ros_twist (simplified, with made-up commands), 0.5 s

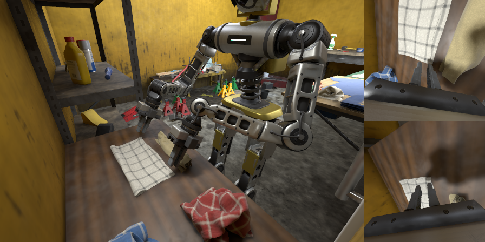R 495 -167 872, 51 1 -86, -86 -2 -51, 17. L 478 110 873, 52 1 -86, -85 -2 -52, 14. Base. Camera 686 518 1269, -45 -76 -46, -85 52 -2

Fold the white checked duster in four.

right_twist: {linear: {x: 0.000, y: 0.000, z: 0.000}, angular: {x: 0.00, y: 0.00, z: 0.00}}
right_gripper: {position: 0.017}
left_twist: {linear: {x: 0.000, y: 0.000, z: 0.000}, angular: {x: 0.00, y: 0.00, z: 0.00}}
left_gripper: {position: 0.014}
cmd_vel: {linear: {x: 0.000, y: 0.000}, angular: {z: 0.000}}
